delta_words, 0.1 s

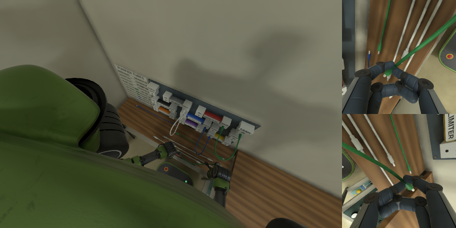R 327 928 79, 42 81 41, 63 -58 51, 0, tips 0 4 138, 12 17 146, -12 -21 98. L 8 967 238, 13 81 57, -17 58 -79, 0, tips 0 -5 139, 12 -18 146, -12 20 98. Base. Camera 1795, 0 87 50, 100 0 0

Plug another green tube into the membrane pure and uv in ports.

R left 14 up 24 away 14 tipaway 5 ccw 10 tipleft 3t500513492i500472486m500499500 L right 2 down 2 near 12 cw 11 tipright 7t500483488i500527487m500502499 B500500500
